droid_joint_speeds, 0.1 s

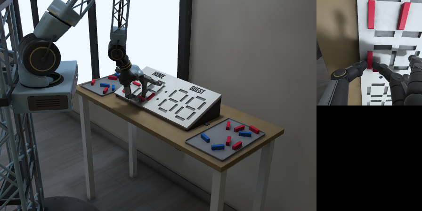R joints -20 37 23 142 41 -28 -39, 455 304 62, 37 18 -91, 75 52 41, 10, tips 0 -17 176, 30 111 167, 0 17 178, -30 111 168. Torso joints 523. Base. Camera 331 -1405 822, 11 90 -43, 99 -12 1

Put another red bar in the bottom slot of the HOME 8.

[0.29, 0.06, 0.15, 0.00, -0.33, 0.09, 0.11, 1.00, 0.000, 0.000, 0.000, 0.000, 0.000, 0.000, 0.000, 0.000, 0.000, 0.000, 0.000, 0.000, 0.000, 0.000, 0.000, 0.00]
